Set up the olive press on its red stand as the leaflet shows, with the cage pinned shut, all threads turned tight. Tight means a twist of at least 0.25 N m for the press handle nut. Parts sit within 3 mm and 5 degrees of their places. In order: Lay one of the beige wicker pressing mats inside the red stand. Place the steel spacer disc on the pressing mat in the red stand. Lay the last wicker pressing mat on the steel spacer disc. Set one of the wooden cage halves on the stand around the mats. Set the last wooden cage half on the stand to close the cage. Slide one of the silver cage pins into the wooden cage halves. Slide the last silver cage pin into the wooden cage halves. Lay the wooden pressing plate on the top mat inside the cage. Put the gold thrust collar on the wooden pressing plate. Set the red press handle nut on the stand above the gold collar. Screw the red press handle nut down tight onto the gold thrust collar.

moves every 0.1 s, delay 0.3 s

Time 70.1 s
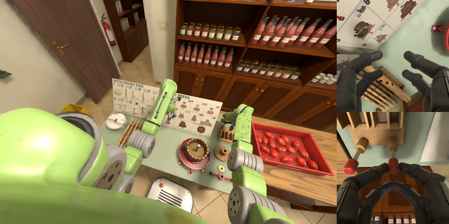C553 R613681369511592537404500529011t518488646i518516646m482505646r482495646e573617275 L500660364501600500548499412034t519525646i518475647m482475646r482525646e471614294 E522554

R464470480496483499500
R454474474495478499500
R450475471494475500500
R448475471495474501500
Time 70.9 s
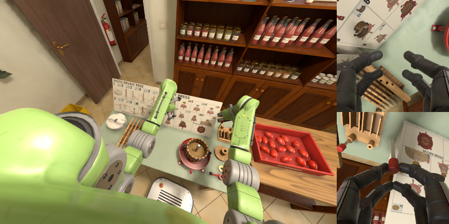C553 R585656353497595532402503482011t518488646i518516646m482505646r482495646e562617261 L500660364501600499548499412034t519525646i518475647m482475646r482525646e471614294 E522554

R448476470498474503500
R448476470499474503500
R448476470500473503500
R449476470501473504500e491496489
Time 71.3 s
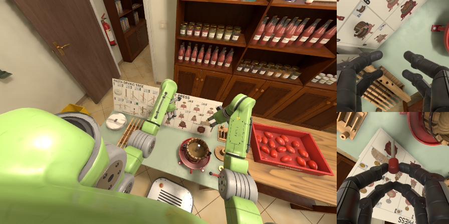C553 R563647340485596525415501447011t518488646i518516646m482505646r482495646e555614253 L500661364501600499548499412034t519525646i518475647m482475646r482525646e471615294 E522554

R449479470501474504500e491500490
R450496472502475504500e492507488 Le500499501
R454513474502477504500
R466527479501483504500
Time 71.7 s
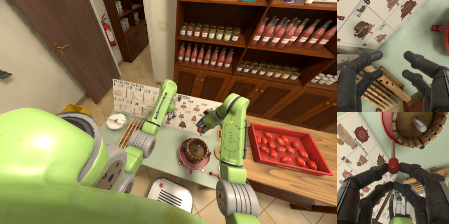C553 R540636328473594519442499418011t518488646i518516646m482505646r482495646e551612247 L500660364501600500548499412034t519525646i518475647m482475646r482525646e471615295 E522554

R478532486501489503500
R489528493501494502500
R496519497
R499510498
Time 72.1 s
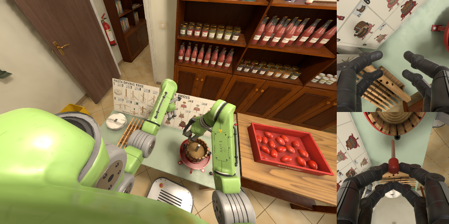C553 R523642318464593512468500405011t518488646i518516646m482505646r482495646e549619240 L500660364501600500548499412034t519525646i518475647m482475646r482525646e471614295 E522554

hold
hold
R500500499
R500500499
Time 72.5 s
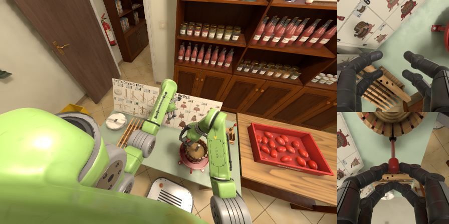C553 R521649317463592512471500404011t518488646i518516646m482505646r482495646e549622238 L500660364501600500548499412034t519525646i518475647m482475646r482525646e471614294 E522554

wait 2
R500501499
R500503499500499500500
R500504500
R500505499
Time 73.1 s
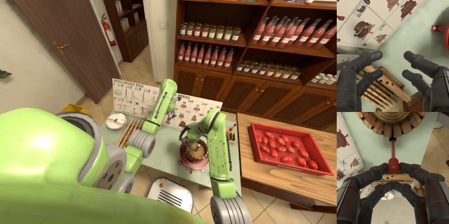C553 R521650317463592512471500404011t518488646i518516646m482505646r482495646e549622238 L500660364501600500548499412034t519525646i518475647m482475646r482525646e471614295 E522554

R500505499
R500505499
R500505499
R500505498
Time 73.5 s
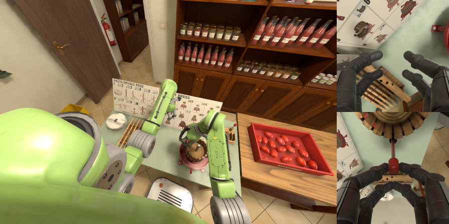C553 R521652317462592511472500404011t518488646i518516646m482505646r482495646e549623238 L500660364501600500548499412034t519525646i518475647m482475646r482525646e471614295 E522554

R500505498
R500505499
R500505499
R500505499
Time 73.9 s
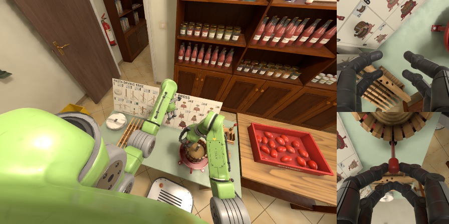C553 R521654317462592511472500404011t518488646i518516646m482505646r482495646e549624238 L500660364501600500548499412034t519525646i518475647m482475646r482525646e471614295 E522554

R499505499
R499504499
R500504499
R501505499
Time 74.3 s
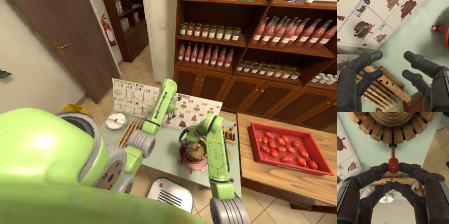C553 R521657317462592511472500404011t518488646i518516646m482505646r482495646e549625237 L500660364501600500548499412034t519525646i518475647m482475646r482525646e471614295 E522554

R500505498
R500505499
R500505499
R500505499
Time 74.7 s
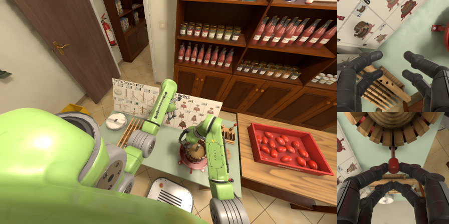C553 R521659317462592511472500404011t518488646i518516646m482505646r482495646e549626237 L500660364501600500548499412034t519525646i518475647m482475646r482525646e471614295 E522554

R500505499
R500505499
R500505499
R500505499t500518491i500472485
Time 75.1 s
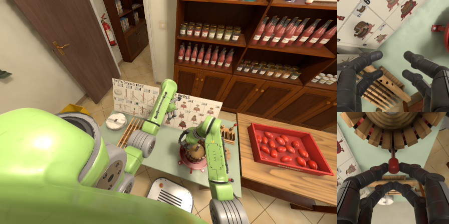C553 R521662317462592511472500404011t518488646i518516646m482505646r482495646e549627236 L500660364501600500548499412034t519525646i518475647m482475646r482525646e471614295 E522554

R500505498
R500505498
R500505499
R500504499
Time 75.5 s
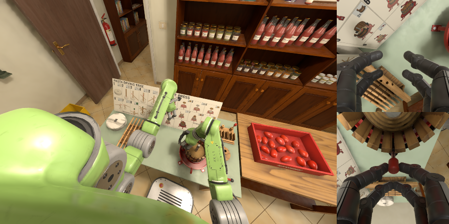C553 R521664317462592511472500404011t518488646i518515646m482505646r482495646e549627236 L500660364501600500548499412034t519525646i518475647m482475646r482525646e471614295 E522554

R500505499
R500505499
R500505499
R500505499
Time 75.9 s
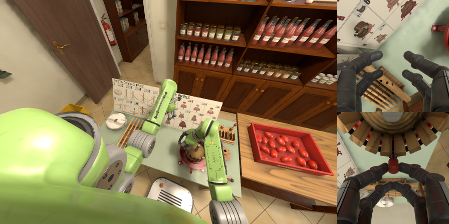C553 R521667317463592511472500404011t518488646i518515646m482505646r482495646e549628235 L500660364501600500548499412034t519525646i518475647m482475646r482525646e471614295 E522554

R500505499
R499505498
R499503498
R500501499
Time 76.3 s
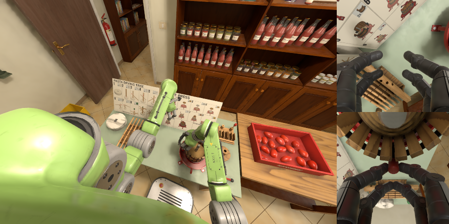C553 R521669317462592511472500404011t518488646i518515646m482505646r482495646e549629235 L500660364501600500548499412034t519525646i518475647m482475646r482525646e471614295 E522554

hold
hold
hold
Rt500510496i500485494m500485492r500515492
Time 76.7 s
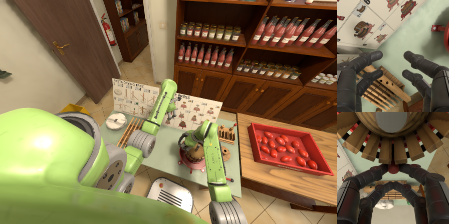C553 R521670317462592511472500404011t518488646i518515646m482505646r482495646e549629235 L500660364501600500548499412034t519525646i518475647m482475646r482525646e471614295 E522554

Rt499500500i500499500m500499500r500501500
Rt500499500i500501500m500501500r500499500
Rt500499500i500501500m500501500r500499500
Rt500499499i500501499m500501499r500499499
Rt500498499i500502499m500502499r500498499
Rt500492500i500509500m500511500r500489500
Rm500513500r500487500
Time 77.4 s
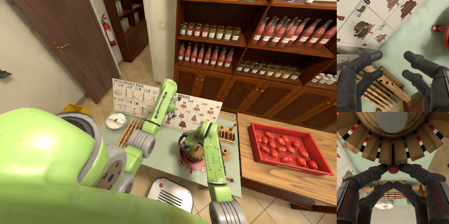C553 R521670317463592511472500404016t518485646i518518646m482507647r482493647e549629235 L500660364501600500548499412034t519525646i518475647m482475646r482525646e471614295 E522554

Rt500496501i500505501
Ri500500501
R499499499t500501500i500497500
Ri500496500
